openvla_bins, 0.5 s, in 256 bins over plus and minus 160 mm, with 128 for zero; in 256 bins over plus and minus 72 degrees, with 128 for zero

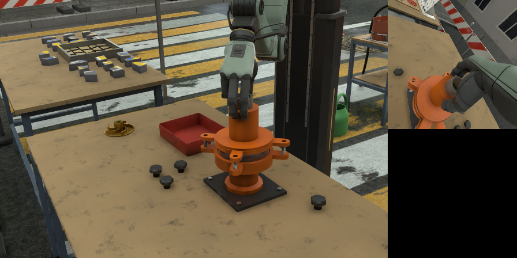R 127 -57 1128, 5 91 41, -33 40 -86, 69, tips 20 12 149, 31 100 150, 8 100 150, -13 48 73. Base. Camera 1440, -5 -91 -41

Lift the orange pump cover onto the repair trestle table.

112 61 104 128 128 128 120 128 128 128 128 128 128 128 128 128 128 129 125 128 128 128
